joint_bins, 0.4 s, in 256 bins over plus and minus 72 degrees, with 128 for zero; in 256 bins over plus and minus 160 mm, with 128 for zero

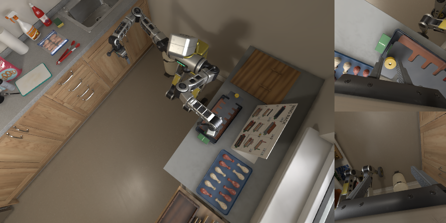R joints 23 114 -16 109 114 -90 11, 308 -458 178, 0 0 -100, 0 -100 0, 110. L joints 110 -15 90 99 -110 -92 23, 376 447 168, 0 1 -100, -96 -29 0, 37. Torso joints 288. Base. Camera 679 444 1281, -20 -27 -94, -63 77 -9

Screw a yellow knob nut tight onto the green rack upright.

128 128 128 128 128 128 128 255 120 128 119 128 135 120 217 85 128 128 128 128
